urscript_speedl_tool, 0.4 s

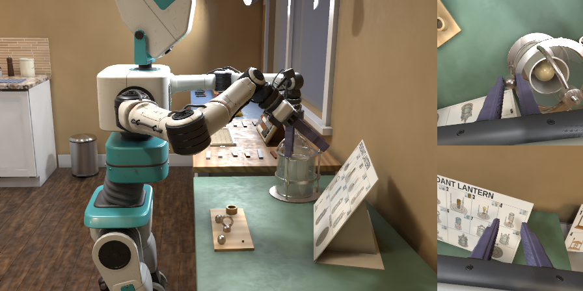R 284 340 1244, 77 64 0, 0 0 -100, 42. L 262 488 1657, 0 100 0, 34 0 94, 24. Base. Camera 682, 0 27 96, 100 -1 0

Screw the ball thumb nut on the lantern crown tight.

speedl(in_tool([0.000, 0.000, 0.000, 0.00, 0.00, 0.00]), a=5) # right
rq_move(171) # right
speedl(in_tool([0.000, 0.000, 0.000, 0.00, 0.00, 0.27]), a=5) # left
rq_move(187) # left
set_base([0.000, 0.000, 0.000])
